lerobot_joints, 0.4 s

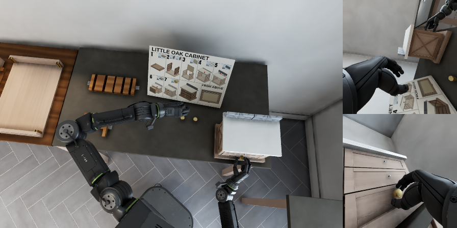R joints 20 29 -53 93 85 49 -2, 570 -88 937, 80 60 0, 45 -61 64, 28, tips 13 19 104, 20 60 105, 5 60 105, -9 34 55, -18 33 50. L joints 119 86 -112 124 85 -25 -30, 519 270 1121, 71 0 -71, -36 86 -35, 28, tips 13 -19 104, 20 -59 105, 5 -60 106, -8 -34 55, -18 -33 50. Torso joints 721. Base. Camera 208 67 2087, 25 22 -94, 67 -75 1
{"right_j1.pos": 19.5, "right_j2.pos": 28.9, "right_j3.pos": -52.8, "right_j4.pos": 93.2, "right_j5.pos": 84.6, "right_j6.pos": 49.1, "right_j7.pos": -1.6, "right_grip.pos": 35, "right_thumb_x.pos": 12.8, "right_thumb_y.pos": 18.8, "right_thumb_z.pos": 104.3, "right_index_x.pos": 19.9, "right_index_y.pos": 59.6, "right_index_z.pos": 105.2, "right_middle_x.pos": 4.9, "right_middle_y.pos": 59.7, "right_middle_z.pos": 104.9, "right_ring_x.pos": -8.6, "right_ring_y.pos": 34.1, "right_ring_z.pos": 55.0, "right_little_x.pos": -18.4, "right_little_y.pos": 32.8, "right_little_z.pos": 49.6, "left_j1.pos": 118.5, "left_j2.pos": 85.6, "left_j3.pos": -111.8, "left_j4.pos": 123.9, "left_j5.pos": 85.4, "left_j6.pos": -25.4, "left_j7.pos": -30.1, "left_grip.pos": 35, "left_thumb_x.pos": 12.6, "left_thumb_y.pos": -19.0, "left_thumb_z.pos": 104.4, "left_index_x.pos": 19.7, "left_index_y.pos": -59.2, "left_index_z.pos": 105.1, "left_middle_x.pos": 5.1, "left_middle_y.pos": -59.8, "left_middle_z.pos": 105.6, "left_ring_x.pos": -8.4, "left_ring_y.pos": -34.2, "left_ring_z.pos": 55.2, "left_little_x.pos": -18.2, "left_little_y.pos": -32.7, "left_little_z.pos": 49.9, "t1.pos": 721.1, "forward.pos": 0.0, "left.pos": 0.0, "turn_left.pos": 0.0}

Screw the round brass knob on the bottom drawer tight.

{"right_j1.pos": 19.5, "right_j2.pos": 29.0, "right_j3.pos": -52.7, "right_j4.pos": 93.3, "right_j5.pos": 84.7, "right_j6.pos": 49.0, "right_j7.pos": -1.6, "right_grip.pos": 24, "right_thumb_x.pos": 12.8, "right_thumb_y.pos": 23.8, "right_thumb_z.pos": 104.3, "right_index_x.pos": 19.9, "right_index_y.pos": 54.6, "right_index_z.pos": 105.3, "right_middle_x.pos": 4.9, "right_middle_y.pos": 55.5, "right_middle_z.pos": 104.9, "right_ring_x.pos": -8.7, "right_ring_y.pos": 34.2, "right_ring_z.pos": 55.1, "right_little_x.pos": -18.1, "right_little_y.pos": 32.8, "right_little_z.pos": 49.7, "left_j1.pos": 118.5, "left_j2.pos": 85.6, "left_j3.pos": -111.8, "left_j4.pos": 123.9, "left_j5.pos": 85.3, "left_j6.pos": -25.4, "left_j7.pos": -30.1, "left_grip.pos": 35, "left_thumb_x.pos": 12.7, "left_thumb_y.pos": -18.3, "left_thumb_z.pos": 104.4, "left_index_x.pos": 19.7, "left_index_y.pos": -59.2, "left_index_z.pos": 105.2, "left_middle_x.pos": 5.1, "left_middle_y.pos": -60.6, "left_middle_z.pos": 105.6, "left_ring_x.pos": -8.5, "left_ring_y.pos": -34.8, "left_ring_z.pos": 55.0, "left_little_x.pos": -17.5, "left_little_y.pos": -32.8, "left_little_z.pos": 49.2, "t1.pos": 721.1, "forward.pos": 0.1, "left.pos": 0.1, "turn_left.pos": 0.0}
